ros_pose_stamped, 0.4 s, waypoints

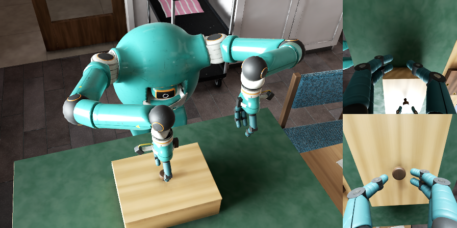R 572 -127 151, -2 1 -100, -100 1 2, 48, tips 0 -34 145, 12 30 146, -12 30 146. L 522 167 202, 7 0 -100, 100 -1 7, 30, tips 0 24 146, 12 -23 147, -12 -23 147. Base. Camera 1227 -292 1072, -68 20 -71, 28 96 0
right_pose: {position: {x: 0.5724, y: -0.1266, z: 0.1507}, orientation: {x: 0.704, y: -0.711, z: -0.010, w: 0.001}}
right_gripper: {position: 0.0476}
right_thumb: {thumb_x: 0.0000, thumb_y: -0.0344, thumb_z: 0.1449}
right_index: {index_x: 0.0115, index_y: 0.0302, index_z: 0.1462}
right_middle: {middle_x: -0.0115, middle_y: 0.0303, middle_z: 0.1461}
left_pose: {position: {x: 0.5222, y: 0.1672, z: 0.2019}, orientation: {x: 0.709, y: 0.704, z: 0.026, w: 0.027}}
left_gripper: {position: 0.0296}
left_thumb: {thumb_x: 0.0000, thumb_y: 0.0237, thumb_z: 0.1455}
left_index: {index_x: 0.0115, index_y: -0.0230, index_z: 0.1467}
left_middle: {middle_x: -0.0115, middle_y: -0.0229, middle_z: 0.1466}
base: {forward: 0.0000, left: 0.0000, turn_left: 0.000}

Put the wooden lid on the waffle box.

right_pose: {position: {x: 0.5365, y: -0.1273, z: 0.2065}, orientation: {x: 0.704, y: -0.711, z: -0.010, w: 0.001}}
right_gripper: {position: 0.0499}
right_thumb: {thumb_x: 0.0000, thumb_y: -0.0341, thumb_z: 0.1458}
right_index: {index_x: 0.0115, index_y: 0.0333, index_z: 0.1467}
right_middle: {middle_x: -0.0115, middle_y: 0.0326, middle_z: 0.1470}
left_pose: {position: {x: 0.5220, y: 0.1669, z: 0.2016}, orientation: {x: 0.709, y: 0.704, z: 0.031, w: 0.030}}
left_thumb: {thumb_x: 0.0000, thumb_y: 0.0239, thumb_z: 0.1455}
left_index: {index_x: 0.0115, index_y: -0.0230, index_z: 0.1470}
left_middle: {middle_x: -0.0115, middle_y: -0.0231, middle_z: 0.1470}
base: {forward: -0.0005, left: 0.0003, turn_left: 0.000}
